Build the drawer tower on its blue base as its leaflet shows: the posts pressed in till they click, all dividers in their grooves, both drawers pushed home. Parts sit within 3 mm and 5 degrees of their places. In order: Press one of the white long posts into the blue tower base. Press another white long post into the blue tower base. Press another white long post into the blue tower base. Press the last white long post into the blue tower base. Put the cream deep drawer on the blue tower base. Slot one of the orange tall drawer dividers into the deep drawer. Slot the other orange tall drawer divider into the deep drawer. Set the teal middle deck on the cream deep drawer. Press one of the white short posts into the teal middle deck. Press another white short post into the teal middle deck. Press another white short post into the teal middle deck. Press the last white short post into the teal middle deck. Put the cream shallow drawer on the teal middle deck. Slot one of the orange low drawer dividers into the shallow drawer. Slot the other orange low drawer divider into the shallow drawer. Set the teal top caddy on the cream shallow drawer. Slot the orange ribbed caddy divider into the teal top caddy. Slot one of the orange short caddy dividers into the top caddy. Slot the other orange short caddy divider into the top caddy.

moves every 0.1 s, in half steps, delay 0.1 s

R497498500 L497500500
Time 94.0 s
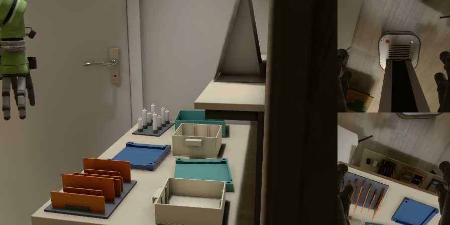C515 R400565506500600500485500599126t518426647i518574647m482574647r482426647e326524505 L369551579500600500515500401126t518574647i518426647m482426647r482574647e300513605

hold
Re503512500 Le500498500
R500500500
L500498500
hold
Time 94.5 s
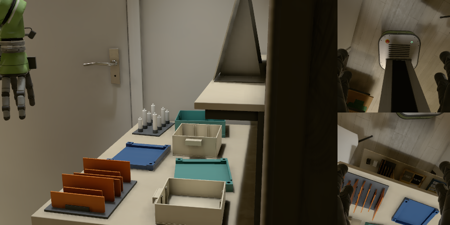C515 R400565506500600500485500599126t518426647i518574647m482574647r482426647e327526505 L369551579500600500515500401126t518574647i518426647m482426647r482574647e300513605

hold
hold
B501500499
B506500495
B515501489
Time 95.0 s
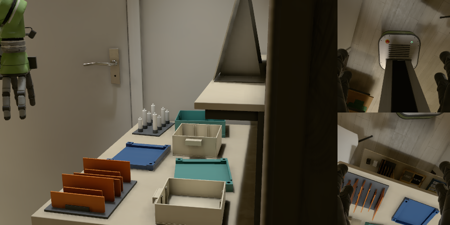C515 R400565506500600500485500599126t518426647i518574647m482574647r482426647e327526505 L369551578500600500515500401126t518574647i518426647m482426647r482574647e302513605

B525501481
B534501474
R510504502 B542501468
B549501464
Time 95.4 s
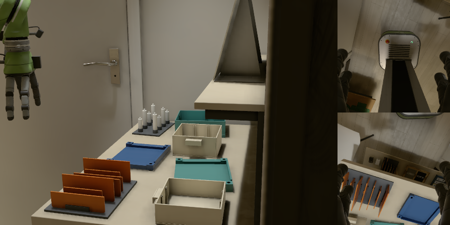C515 R408565502500600500491500600126t518426647i518574647m482574647r482426647e337526505 L381551576500600500509500400126t518574647i518426647m482426647r482574647e319513606

B554501460
B557501457
B559501455
B560501455
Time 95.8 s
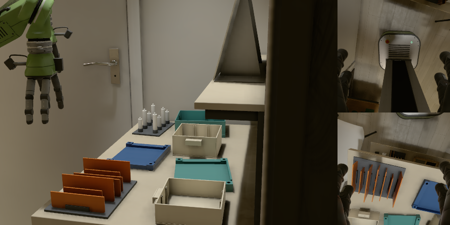C515 R425565492500600500503500600126t518426647i518574647m482574647r482426647e355526503 L407551569500600500497500400126t518574647i518426647m482426647r482574647e349513606

B558501456
B554501459
B550501462
B544501467
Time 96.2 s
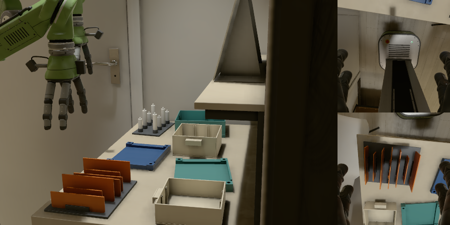C515 R442565478500600500517500599126t518426647i518574647m482574647r482426647e372526500 L436551556500600500483500401126t518574647i518426647m482426647r482574647e379513603

B536501473
B527501479
B518501486
B509500493
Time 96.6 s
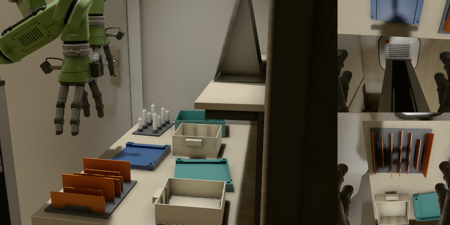C515 R449565470500600500523500597126t518426647i518574647m482574647r482426647e380526497 L447551549500600500477500403126t518574647i518426647m482426647r482574647e394513600

hold
L494498503
hold
hold
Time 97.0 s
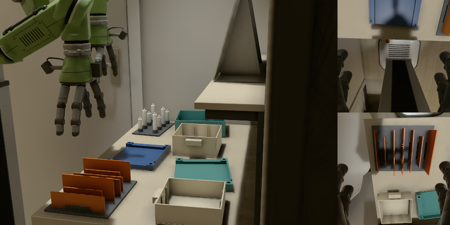C515 R448565470500600500524500597126t518426647i518574647m482574647r482426647e381526497 L447551549500600500476500403126t518574647i518426647m482426647r482574647e395513599

hold
hold
hold
hold
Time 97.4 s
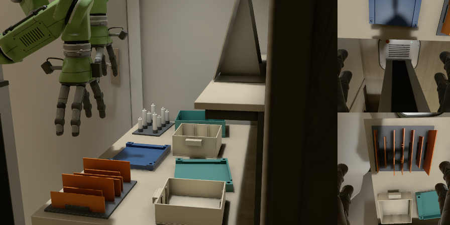C515 R449565470500600500524500597126t518426647i518574647m482574647r482426647e381526497 L448551549500600500476500403126t518574647i518426647m482426647r482574647e395513599

hold
Rt500499499i500501499m500501499r500499499
Rt500493496i500508496m500508496r500492496
Rt500483490i500517491m500517491r500483491
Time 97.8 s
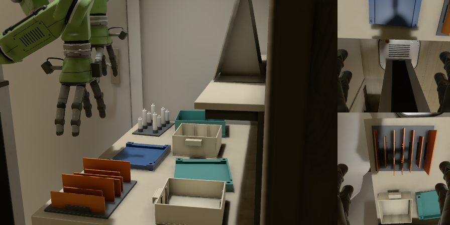C515 R449565470500600500524500597126t518425646i518574646m482574646r482426646e381526497 L448551549500600500476500403126t518574647i518426647m482426647r482574647e395513599

Rt500477484i500524485m500524485r500476485
Rt500480484i500521485m500521485r500479485
Rt500489490i500513490m500513490r500487490
hold
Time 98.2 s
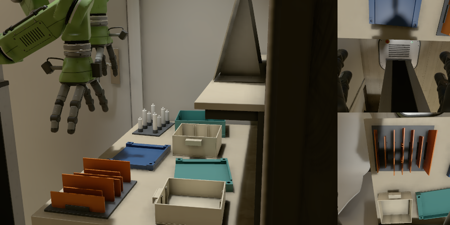C515 R449565470500600500524500597126t518401629i518598631m482598631r482402631e381526497 L448551549500600500476500403126t518574647i518426647m482426647r482574647e395513599

hold
hold
L512502495500496500500t500495500i500505500m500505500r500495500
L527504492500490500500t500490500i500510500m500510500r500490500e522512477
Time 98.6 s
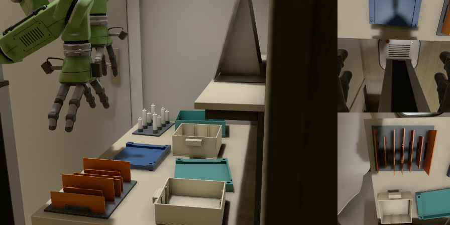C515 R449565470500600500524500597126t518399627i518602629m482602629r482398629e381526497 L449551548500600500477500403126t518573647i518427647m482427647r482573647e396513598

L543510497500478500500t500488500i500512500m500512500r500488500
L551514503500470500500t500490500i500511500m500511500r500489500
L556516511499464499500t500493500i500511500m500511500r500489500
L556520517500462497500t500495500i500511500m500511500r500489500
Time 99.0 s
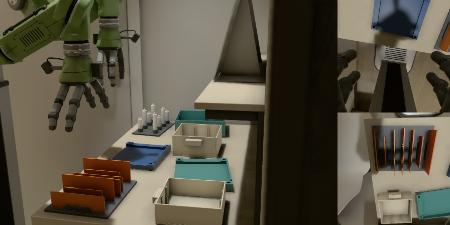C515 R449565470500600500524500597126t518399627i518602629m482602629r482398629e381526497 L459554549499600500497500400100t518559647i518442647m482442647r482558647e402517593

L555520523500460497500t500495500i500511500m500511500r500489500
L554518527499460499500t500494500i500511500m500511500r500489500e525506489
L548518532499460499500t500493500i500511500m500511500r500489500e517498495
L541520536501460499500t500492500i500512500m500512500r500488500e514504498
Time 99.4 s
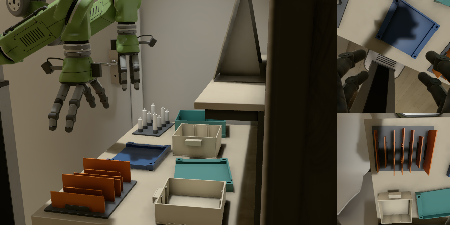C515 R449565470500600500524500597126t518399627i518602629m482602629r482398629e381526497 L472559555499600500530500405076t518550647i518458647m482458647r482542647e407518590

L535520539501460499500t500491500i500512500m500512500r500488500
L533518540500462497500t500491500i500512500m500512500r500488500
L533518540500462497500t500491500i500512500m500512500r500488500
L532520541501460499500t500490500i500512500m500512500r500488500
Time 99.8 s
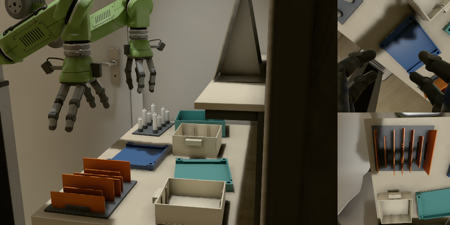C515 R449565470500600500524500597126t518399627i518602629m482602629r482398629e381526497 L480564563500600500556500417050t518538647i518472647m482472647r482528647e410522590

L530520543500460500500t500488500i500506500m500506500r500494500
L529520544499462499500t500488500i500505500m500505500r500495500
L526520544500462497500t500494499i500502499m500502499r500498499
L523520544501460499500t500493498i500513496m500513496r500487496
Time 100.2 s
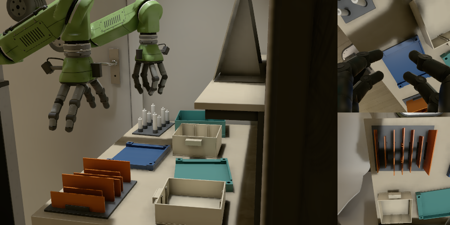C515 R449565470500600500524500597126t518399627i518602629m482602629r482398629e381526497 L485568571500600499575500434033t518526647i518478647m482478647r482522647e413525591

L522520542501460499500t500497500i500501500m500501500r500499500
L520520544501462499500t500496499i500504499m500504499r500496499
L515522543500462500500t500489497i500512496m500512496r500488496
L509522543500460500500t500499501i500496501m500496501r500504501
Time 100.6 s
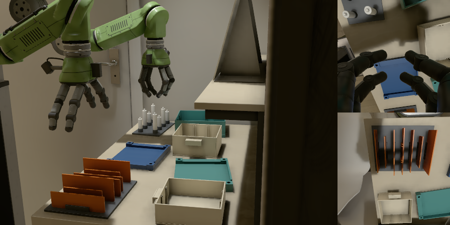C515 R449565470500600500524500597126t518399627i518602629m482602629r482398629e381526497 L490573581500600499591500459018t518520645i518486644m482486644r482514644e416528592

L503522543501460499500
L498522542501460499500
L494522541501462499500
L492522539500462500500
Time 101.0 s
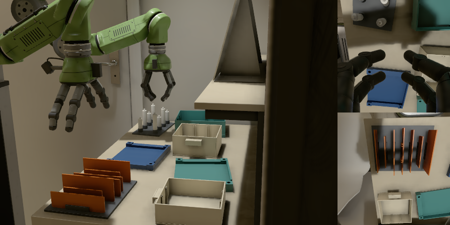C515 R449565470500600500524500597126t518399627i518602629m482602629r482398629e381526497 L490578590500600500599500487026t518522647i518479646m482479646r482521646e415531594

L491524538500462500500
L490524533501464499500
L487522525501472499500
L485518516500480500500
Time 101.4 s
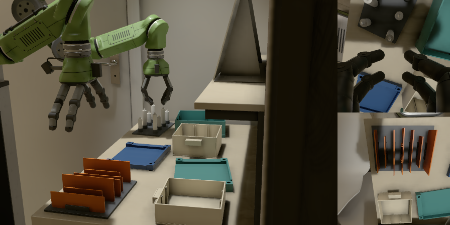C515 R449565470500600500524500597126t518399627i518602629m482602629r482398629e381526497 L488583596500600500599500512027t518522647i518479647m482479647r482521647e412534595

L488510508500490500500
hold
hold
L500498500
hold
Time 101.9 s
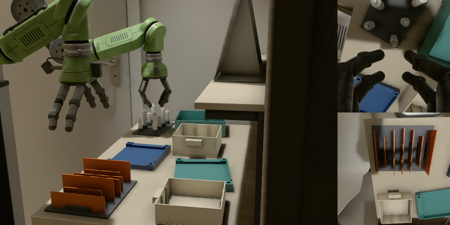C515 R449565470500600500524500597126t518399627i518602629m482602629r482398629e381526497 L487584597500600500599500517027t518522647i518479647m482479647r482521647e411535595

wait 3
L497498500
hold
L499498501
L499498501
L499508501
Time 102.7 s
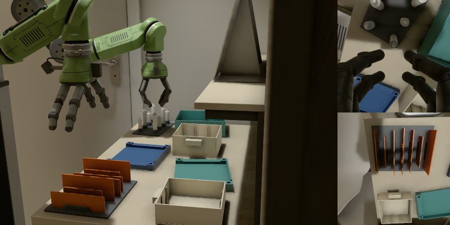C515 R449565470500600500524500597126t518399627i518602629m482602629r482398629e381526497 L487584598500600500599500517027t518522647i518479647m482479647r482521647e411535595

L497524503
L497538503
L497542503
L497540500t500494500i500505500m500505500r500495500
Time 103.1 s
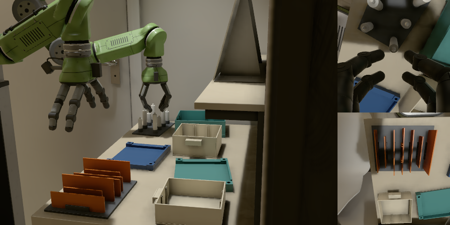C515 R449565470500600500524500597126t518399627i518602629m482602629r482398629e381526497 L487592598500600500599500517027t518522647i518479647m482479647r482521647e410537595

L497538500
L497534500t500494500i500505500m500505500r500495500
L497522500t500494500i500505500m500505500r500495500
L497508500t500494500i500505500m500505500r500495500
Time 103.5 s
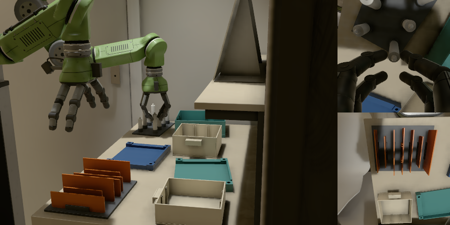C515 R449565470500600500524500597126t518399627i518602629m482602629r482398629e381526497 L487598598500600500599500517013t518514647i518484647m482485647r482515647e410538595

L499502501t500499500i500501500m500505500r500495500
Lt500500499m500505500r500495500
Li500500499m500505500r500495500
L497500500m500505500r500495500
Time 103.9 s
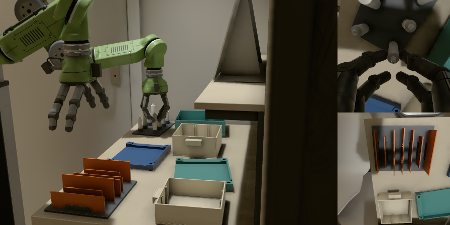C515 R449565470500600500524500597126t518399627i518602629m482602629r482398629e381526497 L487598598500600500599500517014t518514647i518484647m482490647r482510647e410538595

Lm500505500r500495500
Lt500494498i500508498m500507497r500493497
Lt500484493i500523490m500520488r500480488
Lt500475486i500535480m500532477r500468477
Lt500473485i500537477m500534475r500466475
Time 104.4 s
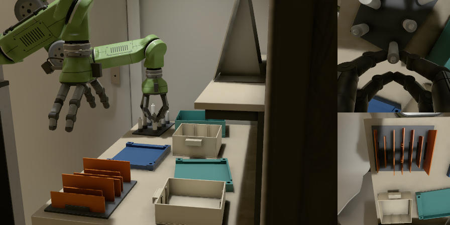C515 R449565470500600500524500597126t518399627i518602629m482602629r482398629e381526497 L487599598500600500599500517010t518512646i518486646m482495645r482505645e410538595

Li500537477
L499496501
L499492501
L497484500
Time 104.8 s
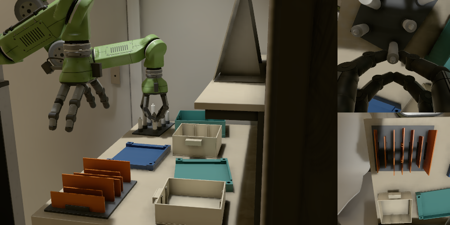C515 R449565470500600500524500597126t518399627i518602629m482602629r482398629e381526497 L487598598500600500599500517009t518511646i518486646m482495645r482505645e410538595

L499478499
L499476490500498500500
L500478470501494501500
L499482445501490501500
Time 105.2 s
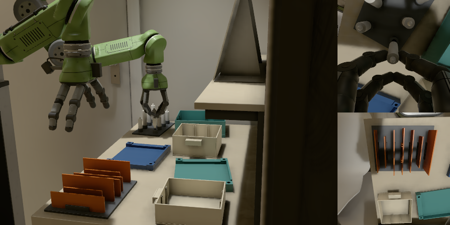C515 R449565470500600500524500597126t518399627i518602629m482602629r482398629e381526497 L487593595500600500598500519009t518511646i518486646m482495645r482505645e410537595

L500486419500486500500
L498490405499484499500
L498492399497484500500
L500494398499482501500
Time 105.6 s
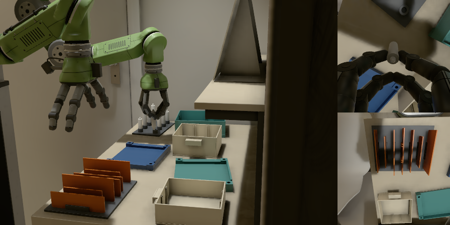C515 R449565470500600500524500597126t518399627i518602629m482602629r482398629e381526497 L487591574500600500595500531009t518511646i518486646m482495645r482505645e412537592

L501496397499482501500
L501496397497482500500
L498498397497482500500
L498500397499482499500
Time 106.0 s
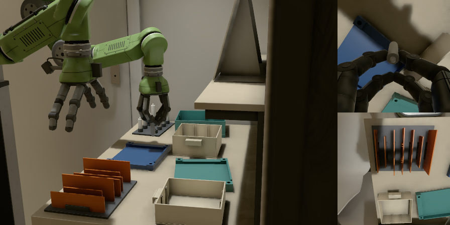C515 R449565470500600500524500597126t518399627i518602629m482602629r482398629e381526497 L487591551500600501590500543009t518511646i518486646m482495645r482505645e418537586

L500500398499482499500
L500500398497482500500
L500502398497482500500
L500504401497484500500
